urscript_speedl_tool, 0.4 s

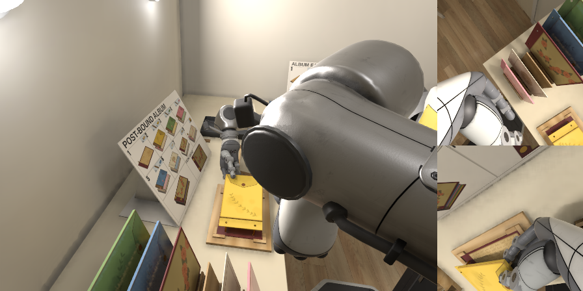R 65 532 681, 19 9 -98, -5 100 8, 2, tips 17 39 134, 25 58 135, 6 56 135, -11 47 60. L 103 286 284, 9 65 76, 7 -76 64, 10, tips 15 -31 134, 17 -69 135, 7 -47 80, -11 -43 71. Base. Camera 1411, 2 52 86, 100 -4 0

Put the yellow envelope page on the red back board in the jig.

speedl(in_tool([0.002, 0.011, 0.001, 0.00, 0.00, 0.00]), a=5) # right
rq_move(255) # right
set_thumb([0.000, 0.000, 0.000]) # right
set_index([0.000, 0.000, 0.000]) # right
set_middle([0.000, 0.000, 0.000]) # right
set_ring([0.000, 0.000, 0.000]) # right
speedl(in_tool([0.000, 0.000, 0.000, 0.00, 0.00, 0.00]), a=5) # left
rq_move(229) # left
set_thumb([0.000, 0.000, 0.000]) # left
set_index([0.000, 0.000, 0.000]) # left
set_middle([0.000, 0.000, 0.000]) # left
set_ring([0.000, 0.000, 0.000]) # left
set_base([0.000, 0.000, 0.000])
